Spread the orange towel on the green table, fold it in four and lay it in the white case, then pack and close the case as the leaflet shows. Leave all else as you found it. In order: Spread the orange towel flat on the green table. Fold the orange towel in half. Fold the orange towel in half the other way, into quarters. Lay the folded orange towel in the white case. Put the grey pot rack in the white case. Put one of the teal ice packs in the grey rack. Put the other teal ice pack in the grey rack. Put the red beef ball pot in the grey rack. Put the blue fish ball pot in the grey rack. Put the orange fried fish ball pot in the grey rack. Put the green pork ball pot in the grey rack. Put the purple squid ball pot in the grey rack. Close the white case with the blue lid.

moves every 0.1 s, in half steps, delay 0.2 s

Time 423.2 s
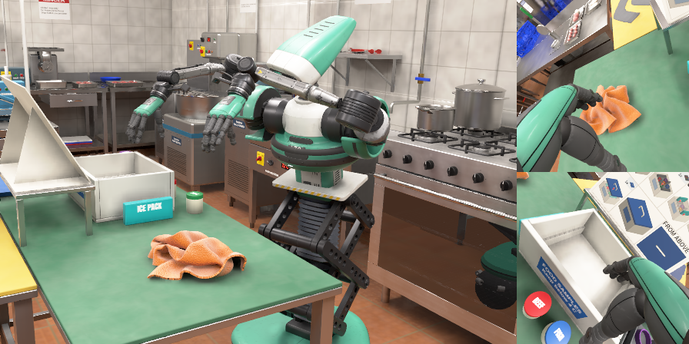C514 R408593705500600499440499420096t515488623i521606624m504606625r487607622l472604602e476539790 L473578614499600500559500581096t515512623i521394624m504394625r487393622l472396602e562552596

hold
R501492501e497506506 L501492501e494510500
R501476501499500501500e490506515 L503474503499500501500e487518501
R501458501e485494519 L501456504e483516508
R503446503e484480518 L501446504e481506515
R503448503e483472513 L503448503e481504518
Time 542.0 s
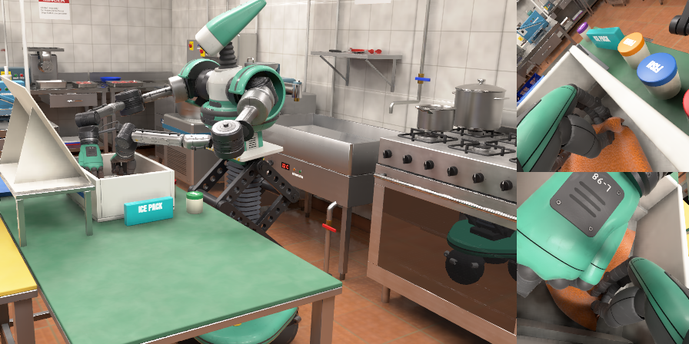C514 R366631690492597523533524409000t518537624i527551625m506548625r491541557l479541552e375574783 L390631699498600506534507406009t517466624i526444626m506441625r490460560l479460555e477583651

R499418499494492497500i493483492r500502499e493466504 L496418504499492499500i494519492l500499498e493462490
R497414497492488497500t502533484i495482492m498484491e493464501 L494412505497490497500
R496410493487484495500e494468503 L490406507496486498500t502465485m495516492r500499499l500499499
R495406491485482492500 L487404509496482498500t501464484m495517492l500499499
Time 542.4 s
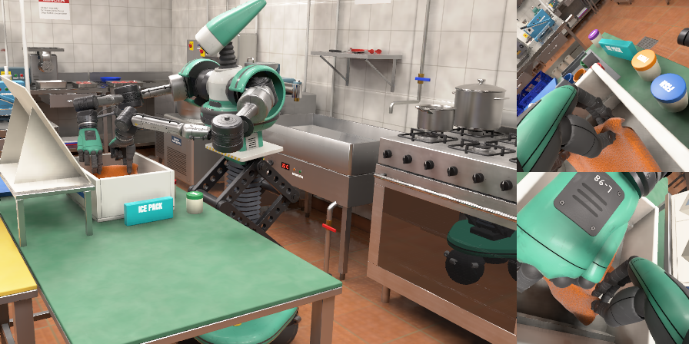C514 R366616690492598519537520410000t518537624i525552626m507548625r490543556l478542551e373569783 L390616699498600506538506408008t518467624i529445626m510443625r490459557l478459552e477578650

R495402491483480491500 L485402511494480497500m496517491r500498499
R493400493485480490500 L485398511494480497500m497518491
R493398495486484491500 L485396511496484498500t503463483i490517493
R494398500490488493500t501533484 L487396512499488499500e471446507
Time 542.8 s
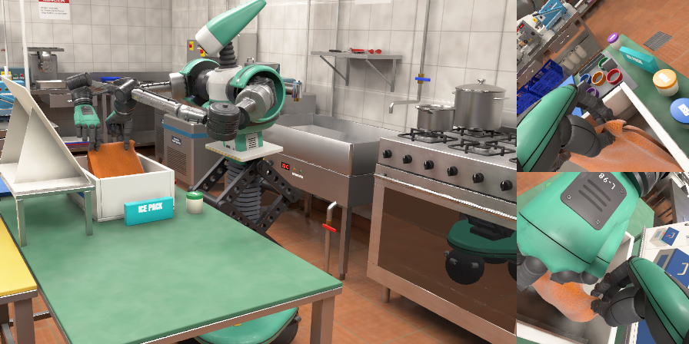C514 R365596688496600507550508414000t518537624i526552626m506547625r490543556l478542550e372563783 L387596701499600502550502414008t517468625i529447625m510443626r490458556l478458551e473569649

R493396504493492495500 L488394511499492499500
R491394508 L491392511t503462483
R493394510i493481491m498485490e510438485 L491392511
R493396510e515434484 L491396511i491517493m495518491
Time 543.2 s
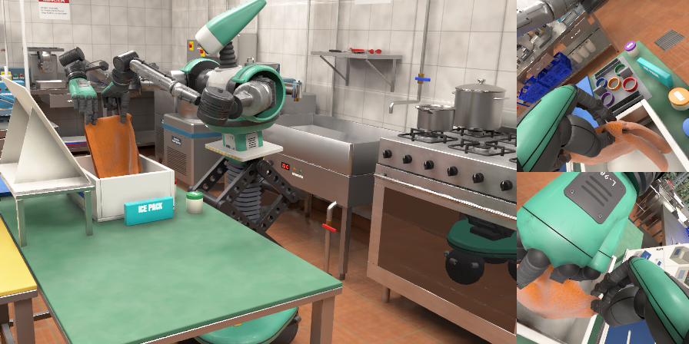C514 R363574688500600500557500418000t518538624i526552626m505546625r490543556l478542550e373555780 L385573703500600500557500418008t516468625i529448626m510444626r490457556l478458551e468558650

R493404510 L493404510
R494422508 L495422507500498500500i493519491
R497444506t501534483 L497444506t507461483i501521491
R499468501 L498468504
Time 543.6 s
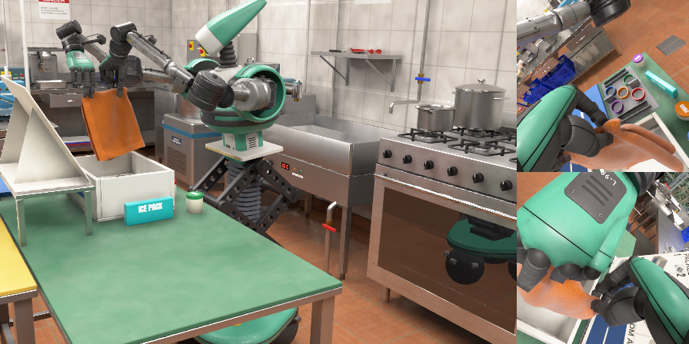C514 R362553690500600500557500418000t518538624i524553626m506547625r490543556l478542550e376542776 L383552705500600500557500418008t512468625i517446626m506445626r490457556l478458551e461547654

R500486500 L499486501t505461482m499518490
Lt505461482
hold
hold
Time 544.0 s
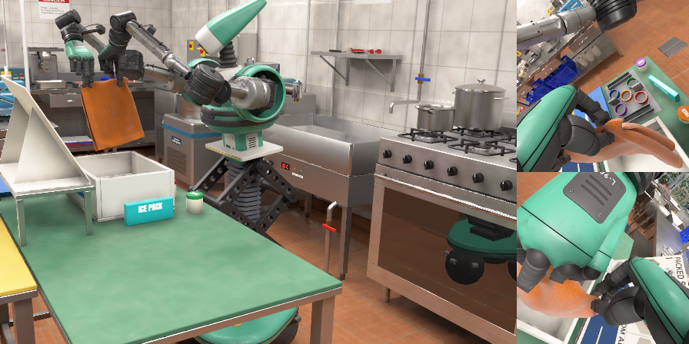C514 R362547690500600500557500418000t518538624i524553626m506547625r490543556l478542550e378537774 L383546706500600500558500418008t514468625i523447626m507444626r490457556l478458551e459543657

hold
hold
hold
hold
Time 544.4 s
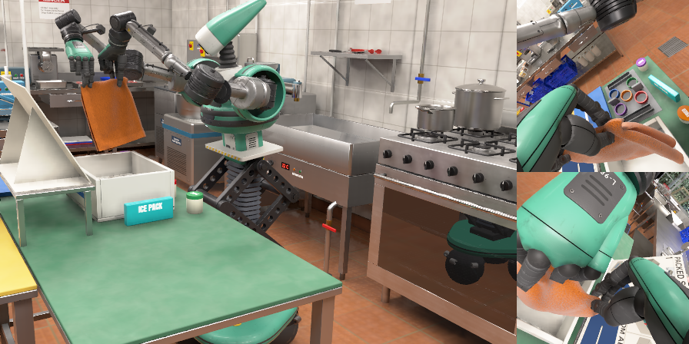C514 R362547690500600500557500418000t518538624i524553626m506547625r490543556l478542550e378537774 L383546706500600500558500418008t515468625i523447626m507444626r490457556l478458551e459543657

hold
hold
hold
hold
